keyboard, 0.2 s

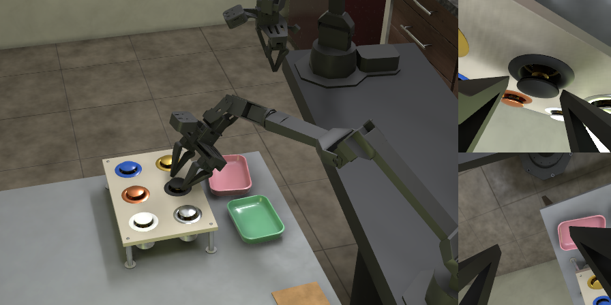R 109 875 1600, -1 100 1, 18 1 -98, 66. L -99 1033 1341, -59 75 -31, 49 2 -87, 50. Camera 1131, 1 58 81, 100 -1 0

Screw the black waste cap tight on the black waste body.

L> f4 s3 k1 q1
